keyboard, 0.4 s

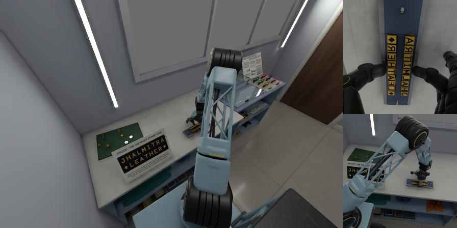R 220 894 780, 1 100 1, -55 0 83, 48, tips 0 -38 161, 30 96 176, 0 34 163, -30 96 176. Base. Camera 1731, 0 69 72, 100 0 0

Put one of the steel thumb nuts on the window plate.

> a12 r24 x5 thumb 0 6 -3 index 0 29 -19 middle 0 -2 -3 ring 0 28 -19
